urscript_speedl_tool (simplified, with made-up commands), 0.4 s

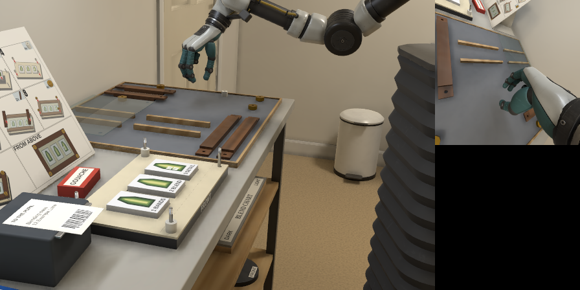R -40 335 1417, 0 100 -1, -85 -1 -53, 29, tips 15 25 124, 24 69 126, 6 69 125, -10 40 66, -21 39 60. Base. Camera 434, 1 35 94, 100 -3 0

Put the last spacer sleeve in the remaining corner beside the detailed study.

speedl(in_tool([0.000, 0.000, 0.000, 0.00, 0.00, 0.00]), a=5)
rq_move(176)
set_thumb([0.000, 0.000, 0.000])
set_index([0.000, 0.000, 0.000])
set_middle([0.000, 0.000, 0.000])
set_ring([0.000, 0.000, 0.000])
set_little([0.000, 0.000, 0.000])
set_base([-0.045, -0.115, -0.284])
